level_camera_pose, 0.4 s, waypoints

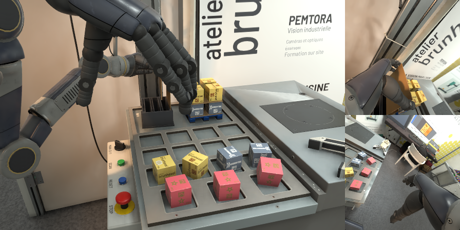R -48 117 287, 0 100 0, 100 0 -4, 96, tips 15 -12 123, 21 106 124, 4 106 125, -13 107 122, -28 104 102. L -43 248 872, 94 29 18, 19 0 -98, 96, tips 16 15 121, 21 -114 120, 4 -114 121, -13 -107 121, -28 -105 101. Base. Camera 1157, -1 44 90, 100 2 0
R488529322500600500600500496096t500500500i500500500m500500500r500500500l500500500 L489562468594529518519500402096t500500500i500500500m500500500r500500500l500500500 B500500500

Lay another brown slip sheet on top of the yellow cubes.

L496555468583556496495500400096t499496501i499511504m500504501
